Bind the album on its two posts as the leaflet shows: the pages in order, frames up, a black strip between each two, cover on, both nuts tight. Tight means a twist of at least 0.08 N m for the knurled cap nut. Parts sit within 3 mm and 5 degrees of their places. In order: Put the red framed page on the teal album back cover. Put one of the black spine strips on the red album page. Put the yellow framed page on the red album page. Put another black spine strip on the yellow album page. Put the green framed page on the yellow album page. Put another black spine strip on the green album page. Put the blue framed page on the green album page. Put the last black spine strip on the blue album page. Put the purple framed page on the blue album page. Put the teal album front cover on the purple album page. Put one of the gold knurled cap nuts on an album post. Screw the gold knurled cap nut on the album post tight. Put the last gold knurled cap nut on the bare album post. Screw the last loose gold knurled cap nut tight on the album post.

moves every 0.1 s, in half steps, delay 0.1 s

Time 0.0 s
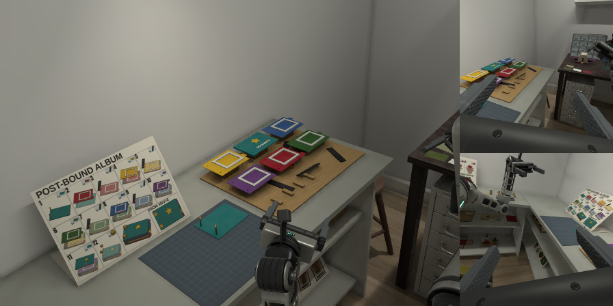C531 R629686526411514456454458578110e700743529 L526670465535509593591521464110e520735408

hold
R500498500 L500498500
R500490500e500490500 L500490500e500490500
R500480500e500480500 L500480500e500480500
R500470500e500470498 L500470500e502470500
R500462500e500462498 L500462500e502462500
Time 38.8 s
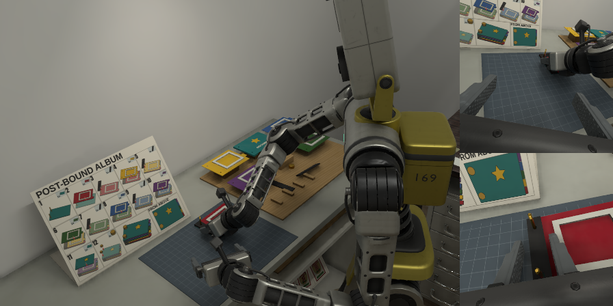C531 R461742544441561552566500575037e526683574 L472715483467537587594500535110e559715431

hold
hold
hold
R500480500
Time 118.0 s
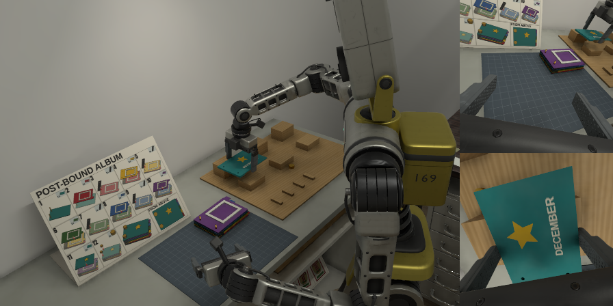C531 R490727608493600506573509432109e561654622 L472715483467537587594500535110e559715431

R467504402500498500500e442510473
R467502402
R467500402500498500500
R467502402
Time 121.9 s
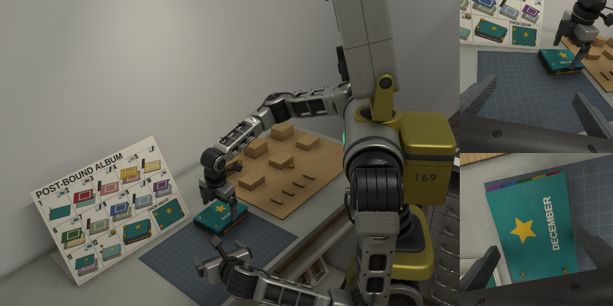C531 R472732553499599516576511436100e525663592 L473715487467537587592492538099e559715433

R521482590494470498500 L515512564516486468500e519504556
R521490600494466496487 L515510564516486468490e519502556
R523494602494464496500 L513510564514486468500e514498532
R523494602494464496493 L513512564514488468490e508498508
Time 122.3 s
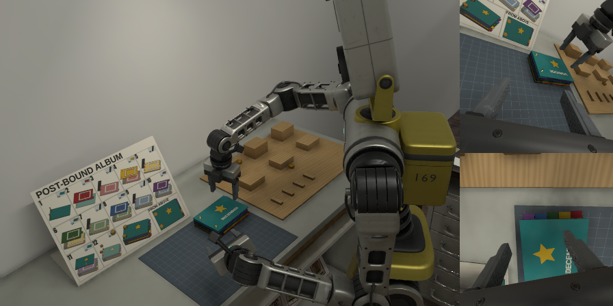C531 R476728571498599512588507453075e535659605 L475718501467535588583467544073e563716444

R523496604494464496500 L515512564516488468500e506500500
R519498598494466496500 L513512558514488470500e502500498
R513498560496480498500 L508506536508492482500e496500484
Le490502468
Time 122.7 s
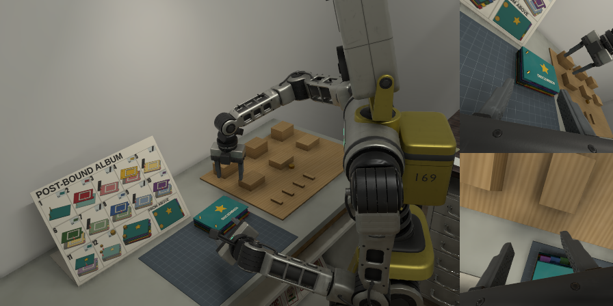C531 R481727593498600506597503478068e547655615 L478720514467534588568443547063e564716445

R500500500502498500492 L500500498500500500489e486500462
R504500526500492500500 L502502516504496492500e494500488
R515500570496478498500 L508508544510492478500
R517500572496478498500 L510508544510492478500e506500530
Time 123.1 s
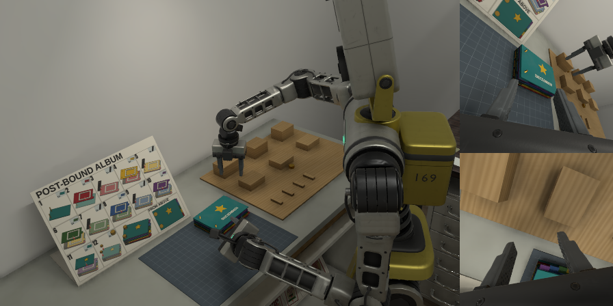C531 R482727597498600506599503483060e550655617 L479721517467533588564439547052e562716440

R506500536 L506502522e496500496
R500498504 L500500502502498498500e486500470
R502500510500496500491 L500502506502498496490e488500476
R511502554498486498500 L508506532508494484500e500500514
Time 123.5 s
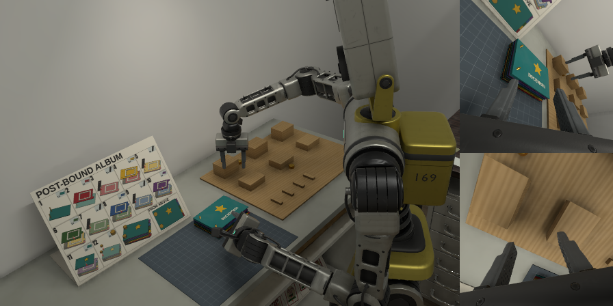C531 R484727607499600504600502493060e553654619 L480722523466533588555431546052e561716441

R515502578496482498500 L510508548512490476500e502500524
R508502552496488500500 L506506532e486500494
R502500514500496500500 L502502508502498496500e472500464
Le468496454
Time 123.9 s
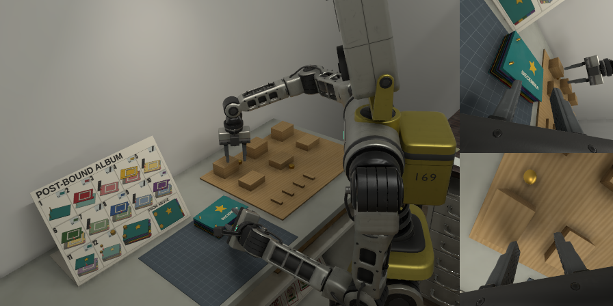C531 R486727618499600501600501503051e556653620 L482723530466532589544422545042e560716442

R500500500500500500488 L500500500500500498490e466494456
R504506534500496500500 L504504518504496490500e482498490
R511510574498488498500 L508508544510492478500
R511508568498490498500 L510506544510492480500e506502536
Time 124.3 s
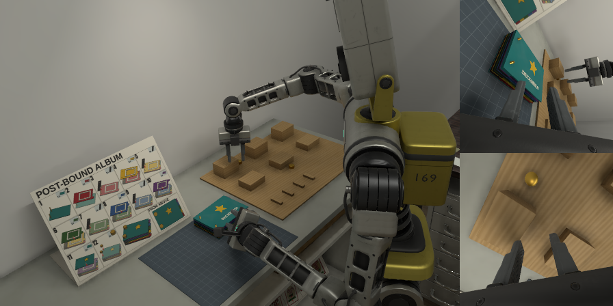C531 R486727621499600502600501504039e557654620 L482724531466532588541420544032e554715435

R504504530 Le492498502
R500500504 L500500500502498498490e478496478
R502506520500498500500 L502504514504496490500e488500500
R507520558500496500500 L508508544510492478500
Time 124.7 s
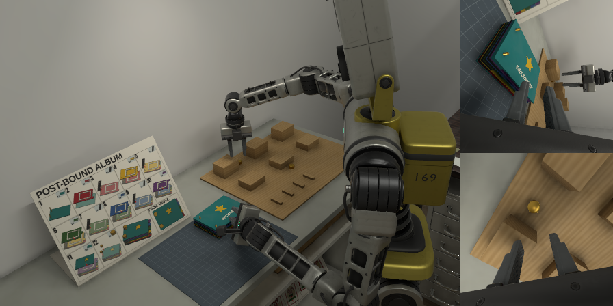C531 R488728630500600501600500509039e557654620 L483725537465531589531415542022e553715437

R505520558 L510508546510492478500e506502538
R502510528500498500500 L504504520e484498498
R500500504 Le466494470
L500500498500500500492e462492466
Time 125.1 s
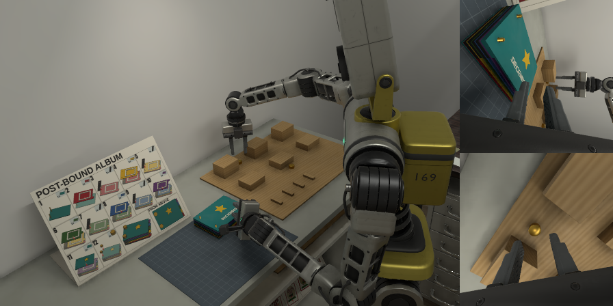C531 R489732639500600500599500511039e555656619 L485726544465531588518410539022e552715442

R500510504 L504504518504496492500e480498496
R500524506 L508508544510492478500
R502522504 L508508544510492478500e510502542
R500510504 Le488496506
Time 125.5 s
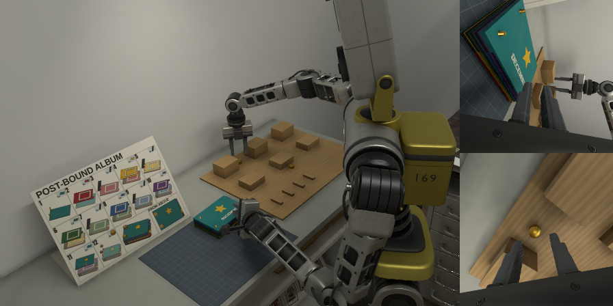C531 R489734640500600500599500511039e554657618 L485727548464530588510407536014e548715442

L502500502e470494480
Le466494476
L504504514504496492486e482496500
L508512540510492480500
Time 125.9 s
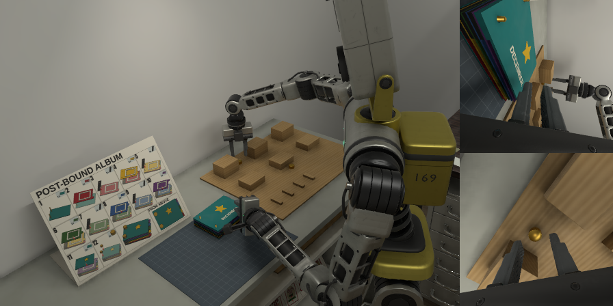C531 R489735640500600500599500511039e554658618 L486727551464530588505406534014e544714441

L510520548512490476500
L506532534508492482500
L502532516
L500524504
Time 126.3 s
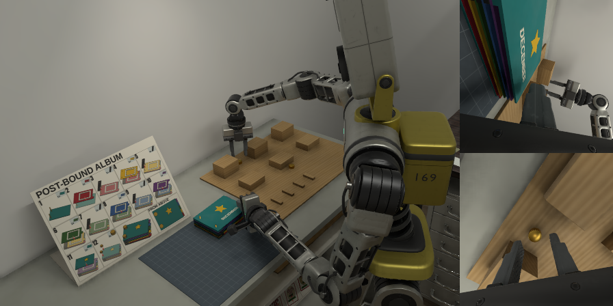C531 R489735640500600500599500511039e554657618 L488732559463529588489404527000e546714449

L502512500500500500500
hold
hold
L500506498
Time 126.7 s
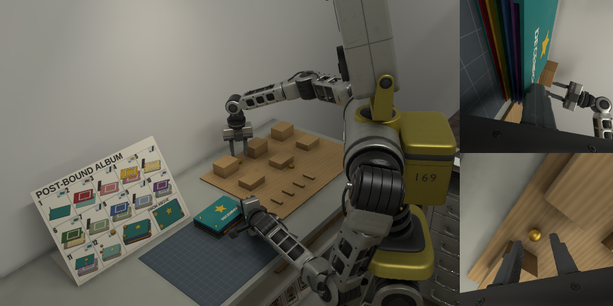C531 R489735640500600500599500511039e554657618 L488734559463528588489404526000e546714450

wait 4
R500514500
R500526498
R498530498
R498526500
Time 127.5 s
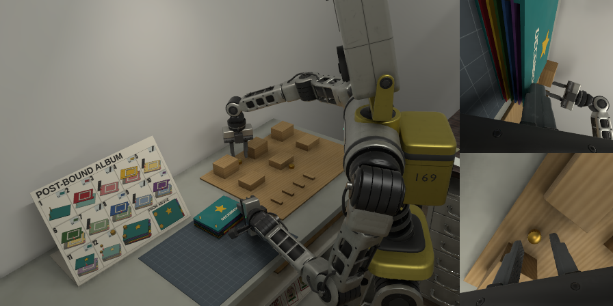C531 R489738640500600500599500511039e553659617 L488734559463528588489404526000e545714449

R500522500
R500516500
R498508502
hold
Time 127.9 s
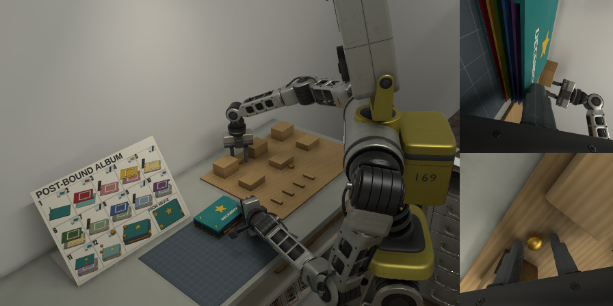C531 R489742640500600500599500511039e551661616 L488734559463528588489404526000e545714449

R500502500
R500500500500500500472
R500500500
hold
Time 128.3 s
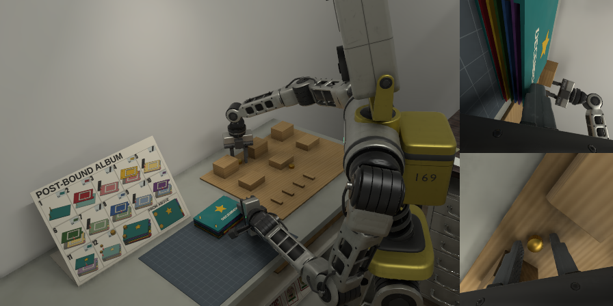C531 R489743640500600500599500511035e551662616 L488734559463528588489404526000e545714449

hold
R500498500
R500480500
R500464500
R500460500e510474512
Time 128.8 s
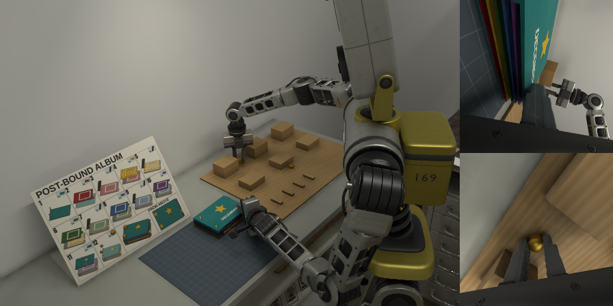C531 R489741640500600500599500511020e552661616 L488734559463528588489404526000e545714449

R500466500
R500480500
R500494500
hold
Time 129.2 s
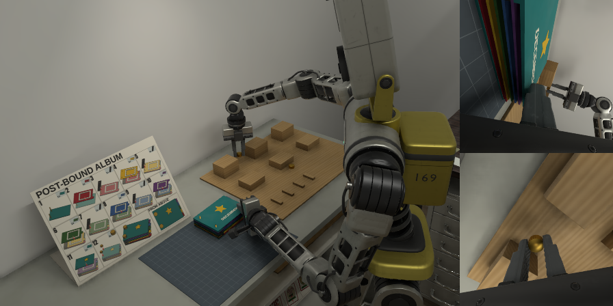C531 R489734640500600500599500511020e554657618 L488734559463528588489404526000e545714449

hold
R502492486500490500500
R506486472500478500500
R510480462500470500500
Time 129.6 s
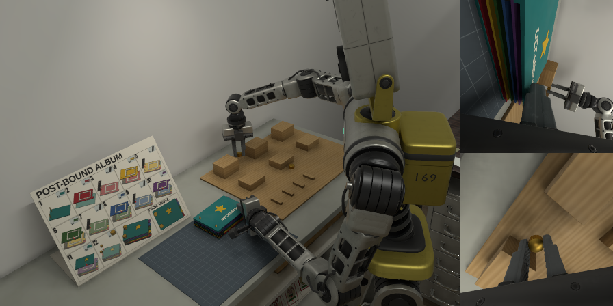C531 R489733638500600500599500516020e554656619 L488734559463528588489404526000e545714449

R510478454498466500500
R499480444498464500500
R485486436500464500500
R473492428500464500500
